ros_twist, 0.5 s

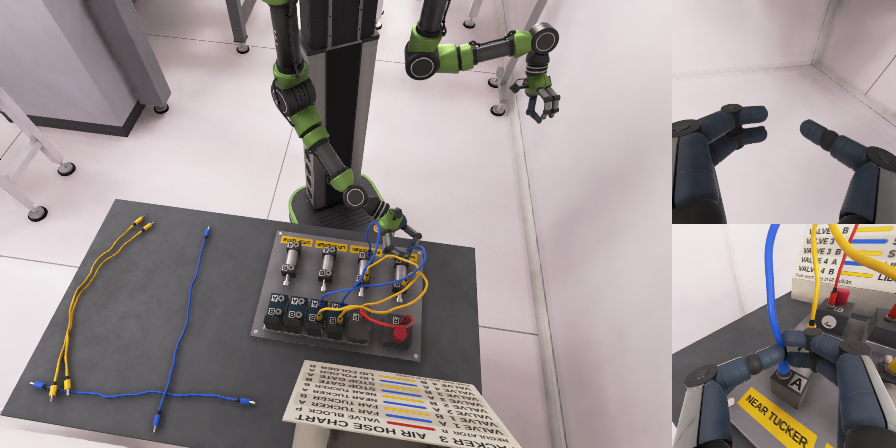R 576 -64 89, 98 3 -20, 5 -99 10, 0, tips 0 -8 125, 12 5 134, -12 10 130. L 383 480 245, 87 -17 -47, -43 21 -88, 31, tips 0 24 129, 12 -24 130, -12 -24 130. Base. Camera 923 -466 1073, -46 22 -86, 39 92 2

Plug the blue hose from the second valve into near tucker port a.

right_twist: {linear: {x: -0.002, y: -0.001, z: -0.013}, angular: {x: 0.00, y: 0.00, z: 0.00}}
right_gripper: {position: 0.000}
right_thumb: {thumb_x: 0.000, thumb_y: 0.000, thumb_z: 0.000}
right_index: {index_x: 0.000, index_y: 0.000, index_z: 0.000}
right_middle: {middle_x: 0.000, middle_y: 0.000, middle_z: 0.000}
left_twist: {linear: {x: -0.001, y: 0.000, z: 0.000}, angular: {x: 0.00, y: 0.00, z: 0.00}}
left_gripper: {position: 0.031}
left_thumb: {thumb_x: 0.000, thumb_y: 0.000, thumb_z: 0.000}
left_index: {index_x: 0.000, index_y: 0.000, index_z: 0.000}
left_middle: {middle_x: 0.000, middle_y: 0.000, middle_z: 0.000}
cmd_vel: {linear: {x: 0.000, y: 0.000}, angular: {z: 0.000}}
